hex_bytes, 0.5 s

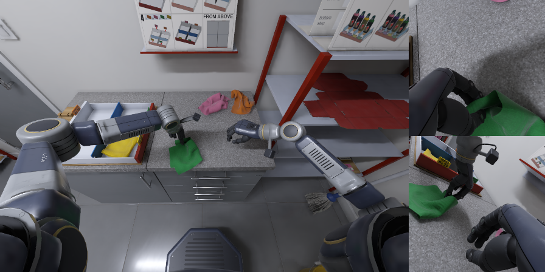R 122 527 388, -33 93 19, -80 -38 47, 7, tips 15 36 125, 23 58 126, 7 57 126, -10 40 66, -21 39 60. L -109 601 429, 13 96 -25, 20 -28 -94, 0, tips 16 -41 123, 24 -55 124, 6 -56 124, -10 -43 56, -22 -41 51. Base. Head 0 52. Camera 635, 0 79 61, 100 0 0

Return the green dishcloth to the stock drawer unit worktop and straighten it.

800800800800800800EE780080080080080080080080080080080080080080080085E7B581089077B948FFF800800800800800800800800800800800800800800800800800800800800
